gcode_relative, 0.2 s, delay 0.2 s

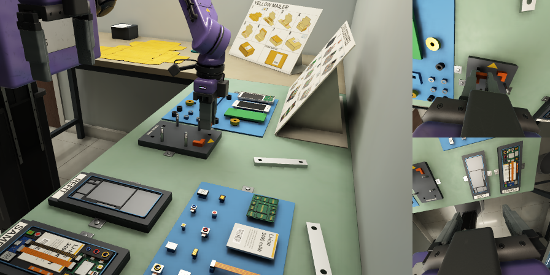R 380 -272 259, 0 0 -100, 0 -100 0, 94. L 520 46 50, 0 0 -100, 1 -100 0, 24. Base. Camera 768 -700 411, -28 84 -46, 94 34 4

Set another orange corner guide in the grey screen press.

T2 G91 G1 X0.0 Y-0.2 Z-4.9 A0.0 B0.0 C0.0 S0.0
